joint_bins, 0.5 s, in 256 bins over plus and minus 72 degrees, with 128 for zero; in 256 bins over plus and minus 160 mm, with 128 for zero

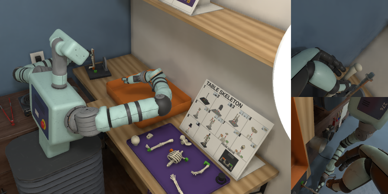R joints 99 46 -81 89 -29 63 7, 463 77 194, 20 88 -44, -97 24 3, 30, tips 13 18 105, 18 60 105, 4 60 105. L joints -20 65 27 100 52 -9 111, 474 588 130, 88 -46 -12, -45 -89 6, 19, tips 13 -23 105, 18 -54 106, 4 -54 106. Torso joints 209. Base. Camera -268 -1131 1059, 47 67 -57, 83 -56 2

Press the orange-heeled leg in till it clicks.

128 128 128 128 128 128 128 95 128 128 128 128 128 128 128 128 128 130 127 128 129 127 125 128 36 128 123 128 128 132 128 128 133 127 128 128 128 128
